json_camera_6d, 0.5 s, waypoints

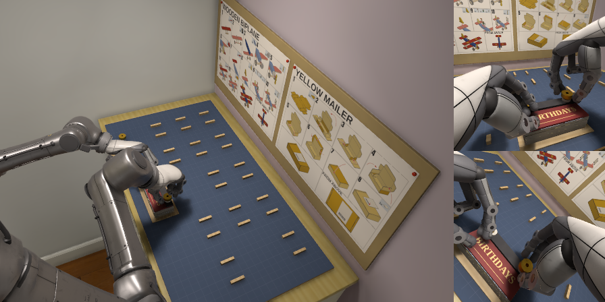R -169 126 988, -6 72 70, 71 -46 53, 26, tips 15 30 134, 26 72 136, 7 72 135, -11 46 62. L -239 80 1042, 40 89 23, -88 44 -18, 8, tips 17 -39 134, 26 -63 135, 7 -63 135, -11 -44 72. Base. Camera 868, 7 -71 -70
{"right": {"position": [-0.169, 0.126, 0.988], "rotation": [-0.701, -0.526, 0.482, 0.711, -0.460, 0.532], "gripper": 0.026, "thumb": [0.015, 0.030, 0.134], "index": [0.026, 0.072, 0.136], "middle": [0.007, 0.072, 0.135], "ring": [-0.011, 0.046, 0.062]}, "left": {"position": [-0.239, 0.080, 1.042], "rotation": [0.256, 0.132, -0.958, -0.881, 0.440, -0.175], "gripper": 0.008, "thumb": [0.017, -0.039, 0.134], "index": [0.026, -0.063, 0.135], "middle": [0.007, -0.063, 0.135], "ring": [-0.011, -0.044, 0.072]}, "base": [0.000, 0.000, 0.000]}

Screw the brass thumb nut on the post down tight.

{"right": {"position": [-0.169, 0.126, 0.988], "rotation": [-0.961, 0.144, -0.236, -0.269, -0.690, 0.672], "gripper": 0.030, "thumb": [0.015, 0.027, 0.134], "index": [0.026, 0.074, 0.135], "middle": [0.007, 0.075, 0.135], "ring": [-0.010, 0.044, 0.071]}, "left": {"position": [-0.239, 0.084, 1.046], "rotation": [0.261, 0.137, -0.956, -0.883, 0.435, -0.178], "gripper": 0.019, "thumb": [0.015, -0.029, 0.136], "index": [0.026, -0.063, 0.135], "middle": [0.007, -0.063, 0.135], "ring": [-0.011, -0.044, 0.072]}, "base": [0.000, 0.000, 0.000]}
